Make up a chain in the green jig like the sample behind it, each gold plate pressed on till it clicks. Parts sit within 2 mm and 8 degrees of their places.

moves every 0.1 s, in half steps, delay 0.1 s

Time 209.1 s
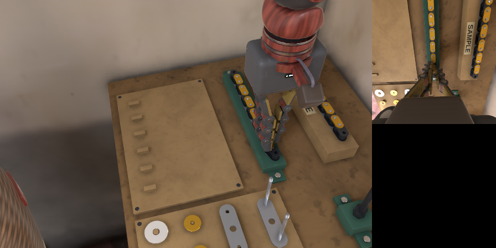C550 R527616344501600500597499524007e469461322

hold
hold
hold
hold
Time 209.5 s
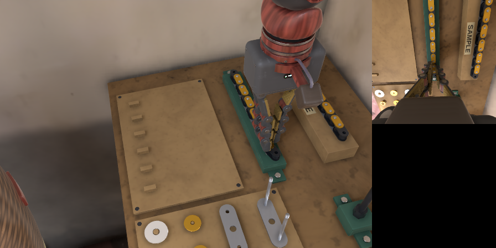C550 R526616344501600500597499524008e469461322

hold
hold
hold
hold
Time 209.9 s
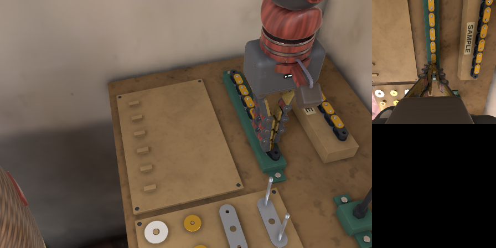C550 R526616344501600500597499524008e469461322

hold
hold
R496492499
R497486497500500502524
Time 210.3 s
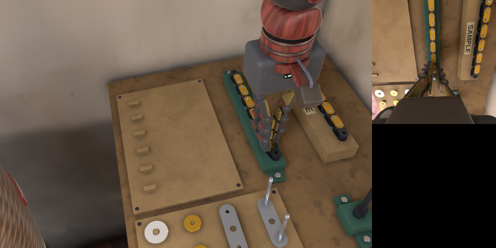C550 R526615344500600500597499524008e468461322

R503482488
R505486477
R503492476
R501498484
